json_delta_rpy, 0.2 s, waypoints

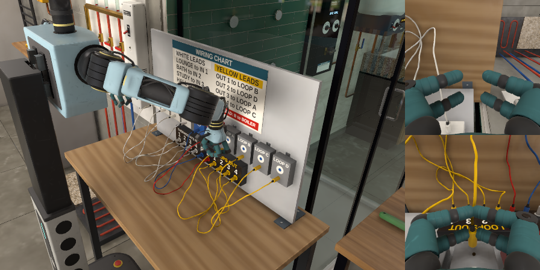R 456 -268 180, 1 0 -100, -1 100 0, 0, tips 19 -5 108, 19 6 108, -19 11 107, -19 -11 107. L 361 340 204, 4 0 -100, 0 100 0, 24, tips 19 20 109, 19 -20 109, -19 -20 109, -19 20 109. Base. Camera -268 -1089 884, 55 68 -49, 78 -62 1

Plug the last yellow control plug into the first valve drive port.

{"right": {"position": {"x": 7.1, "y": 0.7, "z": -1.8}, "rotation": {"roll": 0.0, "pitch": 0.0, "yaw": 0.1}, "thumb": {"thumb_x": 0.0, "thumb_y": 12.1, "thumb_z": -10.9}, "index": {"index_x": 0.0, "index_y": -18.6, "index_z": -18.3}, "middle": {"middle_x": 0.0, "middle_y": -17.9, "middle_z": -15.4}, "ring": {"ring_x": 0.0, "ring_y": 18.0, "ring_z": -15.4}}, "left": {"position": {"x": -0.3, "y": 0.3, "z": -0.1}, "thumb": {"thumb_x": 0.0, "thumb_y": -0.1, "thumb_z": -0.1}, "index": {"index_x": 0.0, "index_y": -0.8, "index_z": 0.2}, "middle": {"middle_x": 0.0, "middle_y": 0.2, "middle_z": -0.1}, "ring": {"ring_x": 0.0, "ring_y": -0.1, "ring_z": 0.1}}}
